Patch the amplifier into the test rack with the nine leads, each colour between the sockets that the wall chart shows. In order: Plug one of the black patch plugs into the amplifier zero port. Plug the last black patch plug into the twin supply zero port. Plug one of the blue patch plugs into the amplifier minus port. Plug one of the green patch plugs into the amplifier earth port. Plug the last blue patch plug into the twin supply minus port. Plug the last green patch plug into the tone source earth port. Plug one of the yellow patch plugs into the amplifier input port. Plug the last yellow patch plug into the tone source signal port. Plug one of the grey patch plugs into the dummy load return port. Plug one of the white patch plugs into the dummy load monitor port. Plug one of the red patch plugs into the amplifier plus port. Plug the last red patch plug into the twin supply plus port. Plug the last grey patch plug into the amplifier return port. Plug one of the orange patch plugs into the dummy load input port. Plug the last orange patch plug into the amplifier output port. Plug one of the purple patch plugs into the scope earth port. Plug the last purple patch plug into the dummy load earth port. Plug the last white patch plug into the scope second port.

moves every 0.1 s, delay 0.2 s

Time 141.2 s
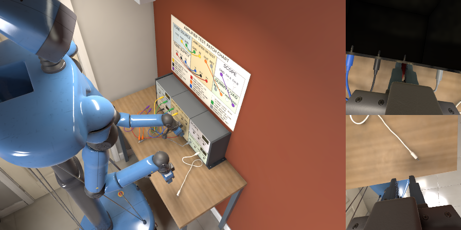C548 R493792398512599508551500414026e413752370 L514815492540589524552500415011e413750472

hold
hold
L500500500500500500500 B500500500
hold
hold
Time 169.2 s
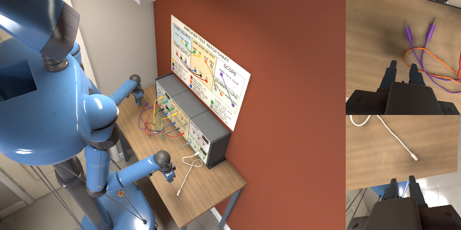C548 R494793399512599508551500414026e413752370 L435817564500600500556500417030e396751495

L500519500
L500515500500499500500
L500508500
hold
L500500499500500500481
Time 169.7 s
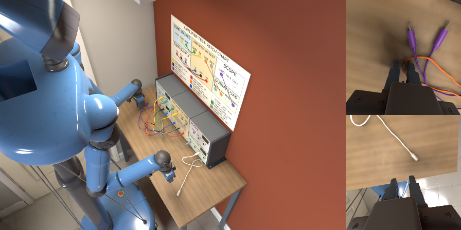C548 R494793399512599508551500414026e413752370 L435827564499600500561500421019e397751496

hold
L500499500
hold
hold
L500500500
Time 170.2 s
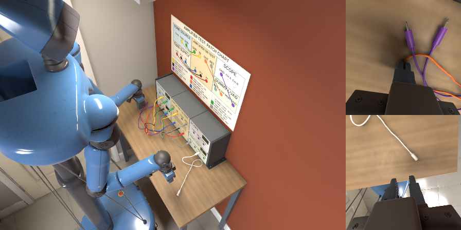C548 R494793399512599508551500414026e413752370 L436827564499600500561500421003e397751496

hold
hold
L497489502
L494478506501500500500
L489473511502500501500
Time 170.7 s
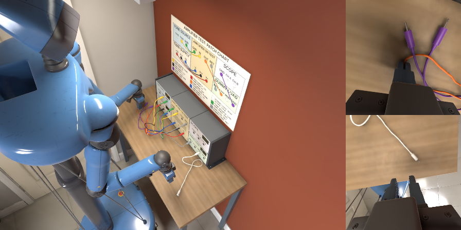C548 R494793399512599508551500414026e413752370 L435827564499600500561500421003e397751496

L484471515503501502500
L480471519505501502500
L478472520506501502500
L478471519507501501500
L479468517507501500500
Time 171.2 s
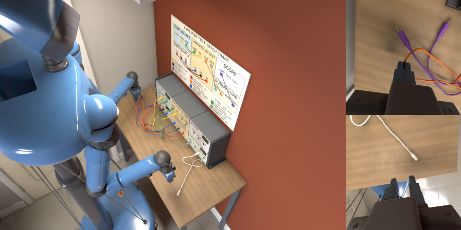C548 R494793399512599508551500414026e413752370 L428812572498600506560506421003e395751496

L482466513508502500500
L484465508509502499500
L487464503509502498500
L490463500509503497500
L492462498510504496500
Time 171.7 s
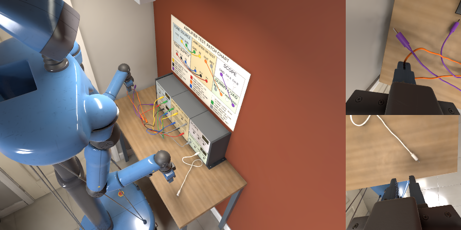C548 R494793399512599508551500414026e413752370 L417793579499598521558518421003e391752494

L492462497510504496500
L492463497509504496500
L492463497509504496500
L492463496509504496500
L492462497509504496500
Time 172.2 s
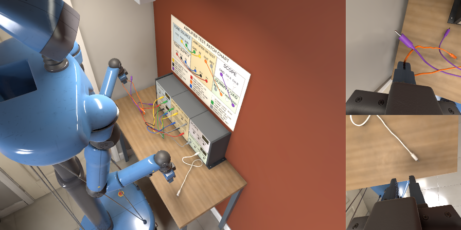C548 R494793399512599508551500414026e413752370 L413772577509592538554528421003e387754487

L493462497509504495500
L493462496509505495500
L492462496509505496500
L492464497509504496500
L494471497507504497500
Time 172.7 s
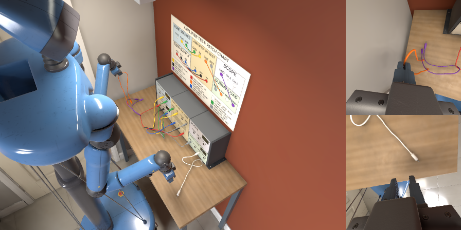C548 R494793399512599508551500414026e413752370 L409754575520584551551536422003e385755485

L496478498505503498500
L498488499
L500496500501501499500
hold
L500500500500500500500
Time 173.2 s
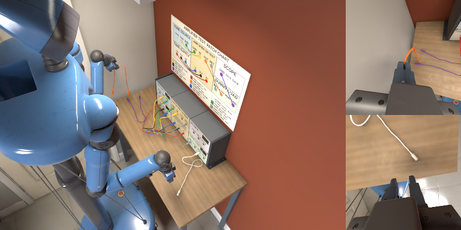C548 R494793399512599508551500414026e413752370 L406739574527576559548542423003e384754487

hold
hold
hold
hold
hold
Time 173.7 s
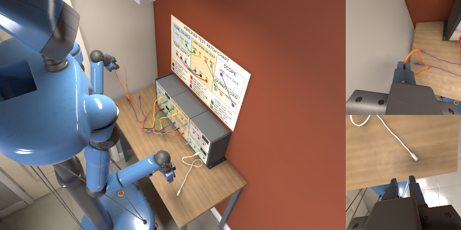C548 R494793399512599508551500414026e413752370 L406739574527576559548542423003e384754487

hold
hold
hold
hold
hold
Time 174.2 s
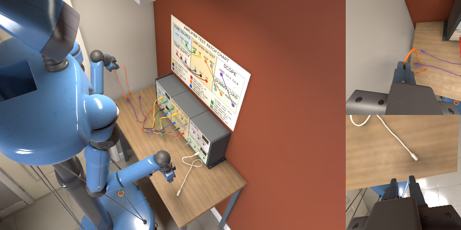C548 R494793399512599508551500414026e413752370 L406739574527576559548542423003e384754487

hold
hold
hold
hold
hold
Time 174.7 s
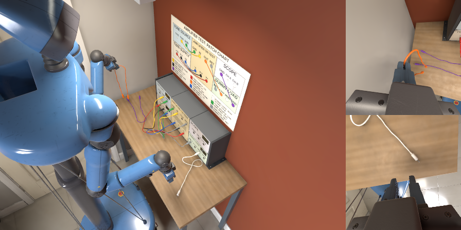C548 R494793399512599508551500414026e413752370 L406739574527576559548542423003e384754487

hold
hold
hold
hold
hold
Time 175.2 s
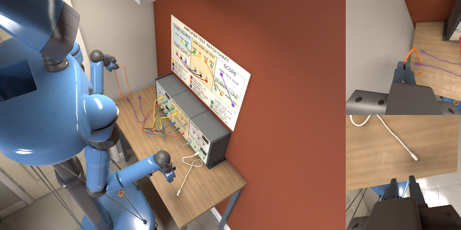C548 R494793399512599508551500414026e413752370 L406739574527576559548542423003e384754487

hold
hold
hold
hold
hold
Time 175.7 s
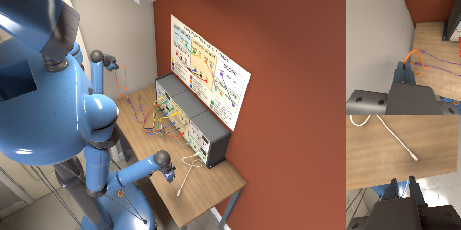C548 R494793399512599508551500414026e413752370 L406739574527576559548542423003e384754487

hold
hold
hold
hold
hold
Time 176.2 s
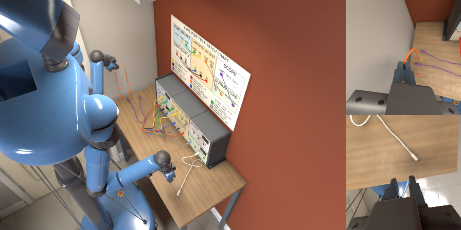C548 R494793399512599508551500414026e413752370 L406739574527576559548542423003e384754487

hold
hold
hold
hold
hold
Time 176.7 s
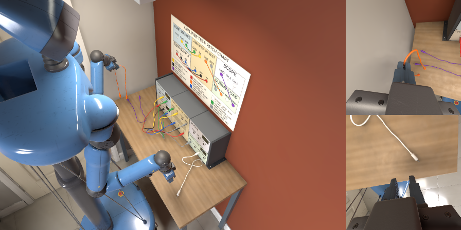C548 R494793399512599508551500414026e413752370 L406739574527576559548542423003e384754487

hold
hold
hold
hold
hold
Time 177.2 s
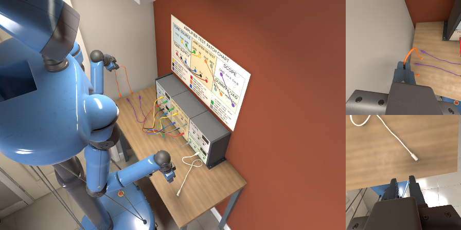C548 R494793399512599508551500414026e413752370 L406739574527576559548542423003e384754487

hold
hold
hold
hold
hold
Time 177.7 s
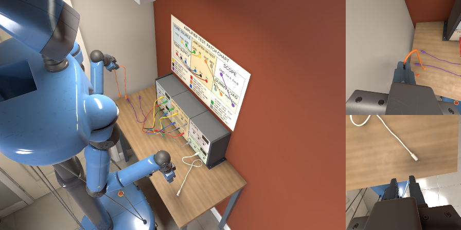C548 R494793399512599508551500414026e413752370 L406739574527576559548542423003e384754487

hold
hold
hold
hold
hold
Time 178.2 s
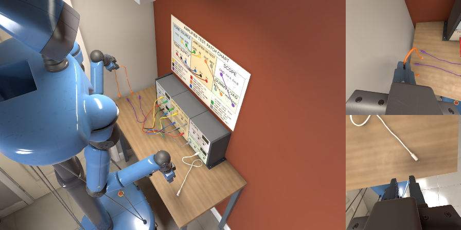C548 R494793399512599508551500414026e413752370 L406739574527576559548542423003e384754487

hold
hold
hold
hold
hold
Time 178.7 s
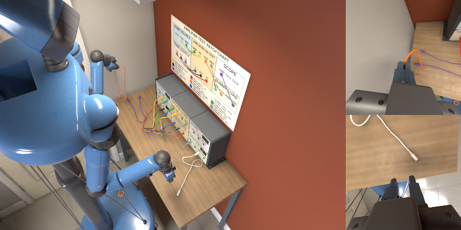C548 R494793399512599508551500414026e413752370 L406739574527576559548542423003e384754487

hold
hold
hold
hold
hold
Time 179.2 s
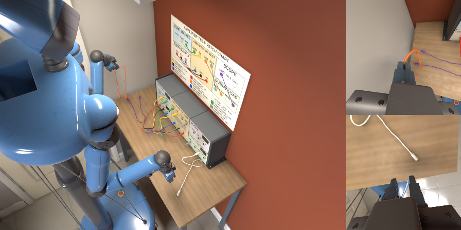C548 R494793399512599508551500414026e413752370 L406739574527576559548542423003e384754487

hold
hold
hold
hold
hold
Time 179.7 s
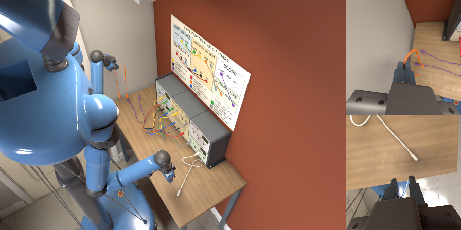C548 R494793399512599508551500414026e413752370 L406739574527576559548542423003e384754487

hold
hold
hold
hold
hold
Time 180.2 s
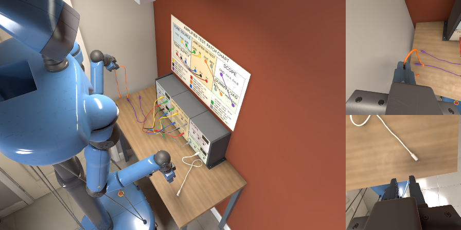C548 R494793399512599508551500414026e413752370 L406739574527576559548542423003e384754487

hold
hold
hold
hold
hold
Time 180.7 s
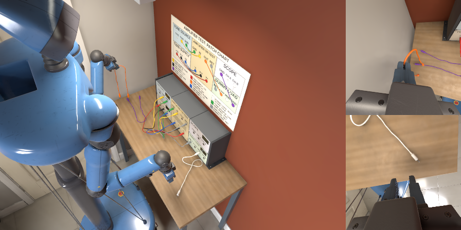C548 R494793399512599508551500414026e413752370 L406739574527576559548542423003e384754487

hold
hold
hold
L498507494498501503500
L495515488496503506500
